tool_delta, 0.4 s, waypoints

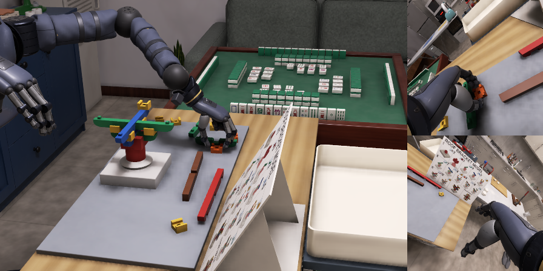R -346 414 1000, 0 100 0, 96 0 -28, 96, tips 15 -12 123, 21 106 124, 4 106 125, -13 107 122, -28 104 102. L 21 706 1517, 4 100 0, -99 4 13, 37, tips 15 -20 124, 24 -71 126, 7 -73 125, -10 -40 66, -22 -39 59. Camera 743, -1 41 91, 100 2 0

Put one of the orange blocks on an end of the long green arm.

R500500500 L500500510500500500477t500493500i500511500m500508500r500500500l500500500
